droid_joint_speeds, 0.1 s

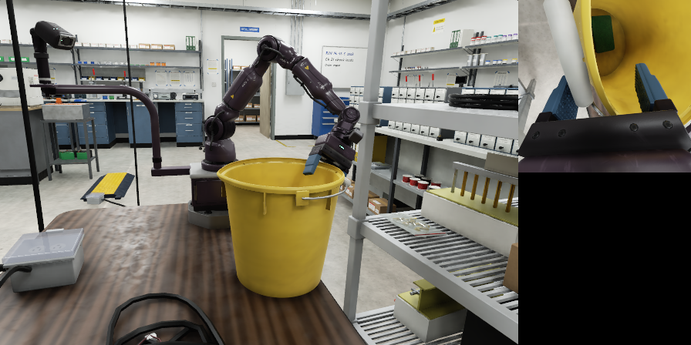R joints -49 33 -4 99 -41 63 64, 362 217 229, 37 -51 -78, 0 -84 54, 73. Camera 1108 -112 451, -94 21 -25, 21 98 2

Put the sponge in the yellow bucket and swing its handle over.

[0.01, -0.09, 0.01, -0.03, 0.03, 0.10, -0.09, 0.23]
